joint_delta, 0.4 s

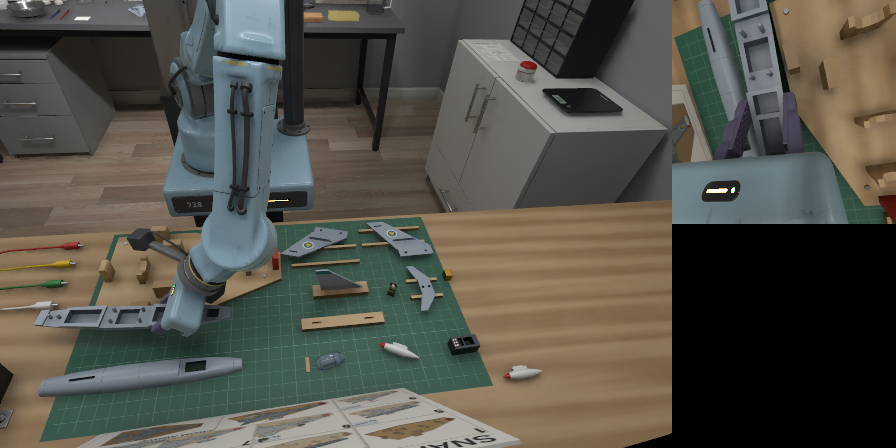R joints -25 42 -18 120 -58 47 -47, 480 -44 62, -5 -66 -75, -100 8 0, 37. Torso joints 525. Base. Camera 853 137 583, -70 14 -70, 14 99 6

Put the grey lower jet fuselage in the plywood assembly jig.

R499492500500500509491463
